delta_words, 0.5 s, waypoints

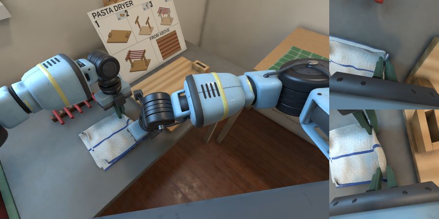R -83 489 272, -33 91 24, 72 7 69, 14. L -167 491 349, 4 99 -13, 71 6 70, 6. Base. Head -8 53. Camera 507, 0 80 60, 100 0 0

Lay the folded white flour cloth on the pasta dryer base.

R left 10 up 59 near 11 tipaway 0 close 14 L left 12 up 60 near 9 cw 1 open 1 B500500500 E500500
